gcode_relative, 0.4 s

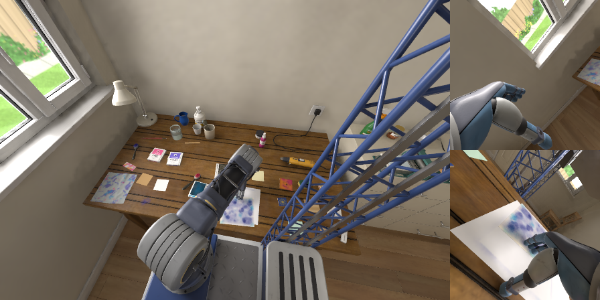R 52 -557 10, -2 3 -100, 7 100 2, 81, tips 12 -7 104, 18 84 105, 3 88 104, -10 83 103. L 623 -100 596, 0 0 -100, -100 0 0, 81, tips 13 10 103, 18 -89 104, 3 -89 105, -11 -90 102. Camera 74 -77 965, 11 -63 -77, -99 -17 0

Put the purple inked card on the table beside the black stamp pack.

T1 G91 G1 X0.3 Y5.5 Z0.6 A0.0 B0.0 C0.0 S80.0
T1 M100 (thumb) -0.1 -2.2 -0.8
T1 M100 (index) 0.0 2.6 -0.1
T1 M100 (middle) 0.0 2.4 0.7
T1 M100 (ring) 0.0 3.2 -1.0
